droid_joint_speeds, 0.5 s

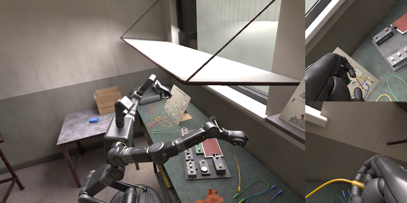R joints 121 27 -97 39 88 -48 28, 801 -283 292, 39 17 -90, 91 -17 36, 1, tips 17 35 105, 18 56 108, 7 45 63, -10 43 55, -22 42 51. L joints 154 78 -96 108 97 -99 31, 401 388 304, 0 0 -100, -100 0 0, 12, tips 17 -27 106, 18 -65 107, 6 -44 74, -10 -40 66, -21 -39 59. Torso joints 178. Base. Camera 424 -1158 1025, -9 90 -42, 99 3 -13

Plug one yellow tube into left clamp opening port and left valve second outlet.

[0.15, -0.03, 0.12, -0.03, 0.12, 0.19, -1.05, 1.00, 0.003, 0.017, -0.010, 0.003, -0.014, -0.012, 0.000, 0.000, 0.000, 0.000, 0.000, 0.000, 0.000, 0.000, 0.000, 0.00, 0.00, 0.00, 0.00, 0.00, 0.00, 0.00, 0.86, 0.000, -0.001, 0.000, -0.001, -0.001, 0.000, -0.001, 0.000, 0.001, 0.000, 0.000, 0.000, 0.000, 0.001, 0.001, -0.001, 0.000, 0.000, 0.000]
